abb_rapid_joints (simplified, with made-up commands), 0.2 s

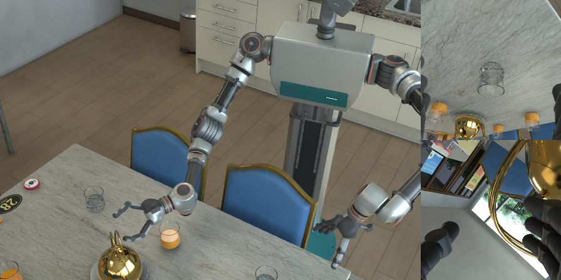R joints 40 18 -36 44 -54 -50 -31, 820 -478 193, 74 -65 -16, 40 62 -68, 68, tips 0 -43 145, 23 41 146, 0 43 146, -23 41 147. L joints 92 38 -122 74 -59 41 46, 662 185 194, 19 -39 -90, 90 44 0, 126, tips 0 76 145, 23 -74 147, 0 -74 147, -23 -74 147. Torso joints 783. Base. Camera 1875 194 1490, -75 -26 -61, -34 94 2
T_ROB_R: MoveAbsJ [39.8,18.4,-35.8,43.8,-54.4,-49.7,-31.0], v10, fine, tool0;
T_ROB_R: g_MoveTo 68.3;
T_ROB_R: Set_thumb [0.0,-42.9,144.8];
T_ROB_R: Set_index [23.0,41.0,146.5];
T_ROB_R: Set_middle [0.0,43.1,146.2];
T_ROB_R: Set_ring [-23.0,41.4,146.7];
T_ROB_L: MoveAbsJ [92.2,37.9,-121.6,74.5,-59.0,40.8,46.2], v10, fine, tool0;
T_ROB_L: g_MoveTo 126.1;
T_ROB_L: Set_thumb [0.0,75.7,144.9];
T_ROB_L: Set_index [23.0,-74.1,146.5];
T_ROB_L: Set_middle [0.0,-74.1,146.5];
T_ROB_L: Set_ring [-23.0,-74.1,146.5];
Set_torso [783.1];
Set_base [0.0,0.0,0.0];

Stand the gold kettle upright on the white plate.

T_ROB_R: MoveAbsJ [36.0,19.0,-33.4,53.9,-50.9,-53.8,-38.5], v300, fine, tool0;
T_ROB_R: g_MoveTo 67.7;
T_ROB_R: Set_thumb [0.0,-43.9,144.8];
T_ROB_R: Set_index [23.0,41.2,146.2];
T_ROB_R: Set_middle [0.0,41.7,147.0];
T_ROB_R: Set_ring [-23.0,41.0,146.7];
